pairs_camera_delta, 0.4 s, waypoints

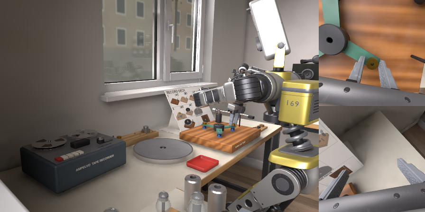R 501 -95 1696, -25 72 65, 90 -7 42, 110. L 433 100 1393, -11 94 32, 81 -11 58, 32. Base. Camera 1172, 1 -98 -19

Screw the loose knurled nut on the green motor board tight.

R: position x=+0 y=+0 z=+0 | L: position x=+0 y=+1 z=+1 rotation rx=-4.3 ry=-46.0 rz=-17.6 | base forward=+0 left=+0 turn_left=+0.0
